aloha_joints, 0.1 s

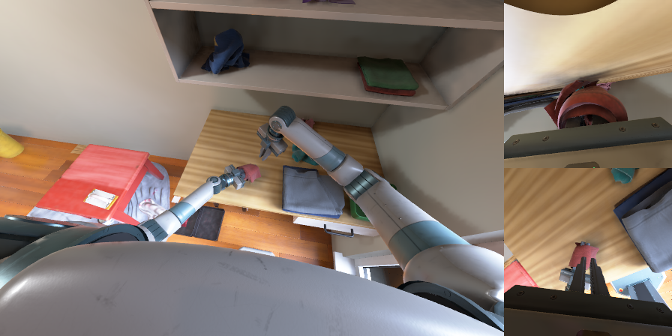R joints 48 11 -60 93 48 -94 105, 588 42 998, 8 21 -97, -65 -73 -21, 10. L joints 8 20 -32 74 114 -20 81, 618 81 833, 68 -68 -29, 71 71 1, 12. Torso joints 932. Base. Head 10 58. Camera 123 13 1642, 52 9 -85, 17 -98 0
[0.136, 0.352, -0.565, 1.295, 1.994, -0.343, 1.418, 0.10, 0.832, 0.197, -1.040, 1.630, 0.845, -1.649, 1.832, 0.08, 0.932, 0.000, 0.000, 0.000, 0.174, 1.013]

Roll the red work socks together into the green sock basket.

[0.136, 0.352, -0.565, 1.296, 1.994, -0.344, 1.418, 0.10, 0.852, 0.083, -1.030, 1.418, 0.918, -1.655, 1.800, 0.08, 0.932, 0.000, 0.000, 0.000, 0.174, 1.013]
